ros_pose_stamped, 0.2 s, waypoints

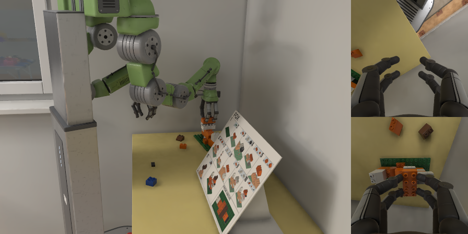R 537 16 125, -1 0 -100, 23 97 0, 25, tips 18 -19 146, 18 21 146, -18 21 146, -18 -20 146. L 273 195 129, 0 0 -100, -50 86 0, 42, tips 19 29 146, 18 -29 147, -18 -29 147, -18 29 147. Base. Camera -366 -1213 654, 48 82 -33, 87 -50 1
right_pose: {position: {x: 0.5367, y: 0.0158, z: 0.1245}, orientation: {x: -0.115, y: -0.993, z: 0.001, w: 0.004}}
right_gripper: {position: 0.0247}
right_thumb: {thumb_x: 0.0180, thumb_y: -0.0193, thumb_z: 0.1455}
right_index: {index_x: 0.0184, index_y: 0.0213, index_z: 0.1455}
right_middle: {middle_x: -0.0184, middle_y: 0.0209, middle_z: 0.1458}
right_ring: {ring_x: -0.0184, ring_y: -0.0199, ring_z: 0.1458}
left_pose: {position: {x: 0.2728, y: 0.1946, z: 0.1285}, orientation: {x: 0.260, y: -0.966, z: -0.001, w: 0.000}}
left_gripper: {position: 0.0420}
left_thumb: {thumb_x: 0.0187, thumb_y: 0.0289, thumb_z: 0.1465}
left_index: {index_x: 0.0184, index_y: -0.0291, index_z: 0.1468}
left_middle: {middle_x: -0.0184, middle_y: -0.0294, middle_z: 0.1470}
left_ring: {ring_x: -0.0184, ring_y: 0.0290, ring_z: 0.1470}
base: {forward: 0.0000, left: 0.0000, turn_left: 0.000}

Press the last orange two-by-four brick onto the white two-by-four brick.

right_pose: {position: {x: 0.5364, y: 0.0153, z: 0.1244}, orientation: {x: -0.116, y: -0.993, z: 0.001, w: 0.004}}
right_gripper: {position: 0.0102}
right_thumb: {thumb_x: 0.0180, thumb_y: 0.0086, thumb_z: 0.1315}
right_index: {index_x: 0.0184, index_y: -0.0198, index_z: 0.1223}
right_middle: {middle_x: -0.0184, middle_y: -0.0198, middle_z: 0.1221}
right_ring: {ring_x: -0.0184, ring_y: 0.0201, ring_z: 0.1228}
left_gripper: {position: 0.0418}
left_thumb: {thumb_x: 0.0187, thumb_y: 0.0291, thumb_z: 0.1465}
left_index: {index_x: 0.0184, index_y: -0.0290, index_z: 0.1468}
left_middle: {middle_x: -0.0184, middle_y: -0.0293, middle_z: 0.1470}
left_ring: {ring_x: -0.0184, ring_y: 0.0289, ring_z: 0.1470}
base: {forward: 0.0001, left: 0.0000, turn_left: 0.000}
